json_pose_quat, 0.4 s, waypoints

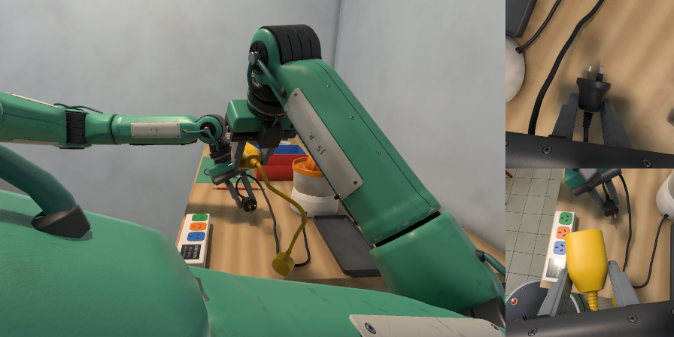R 504 45 231, 19 51 -84, 93 -36 0, 44. L 631 203 55, 23 -39 -89, -89 29 -36, 28. Camera 161 -339 388, 64 70 -32, 74 -67 2
{"right": {"position": [0.504, 0.045, 0.231], "rotation": [0.164, -0.789, -0.543, -0.236], "gripper": 0.044}, "left": {"position": [0.631, 0.203, 0.055], "rotation": [0.016, 0.547, -0.804, 0.233], "gripper": 0.028}}

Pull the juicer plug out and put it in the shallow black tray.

{"right": {"position": [0.590, -0.001, 0.244], "rotation": [0.163, -0.795, -0.533, -0.238], "gripper": 0.034}, "left": {"position": [0.629, 0.195, 0.056], "rotation": [0.010, 0.551, -0.802, 0.231], "gripper": 0.000}}
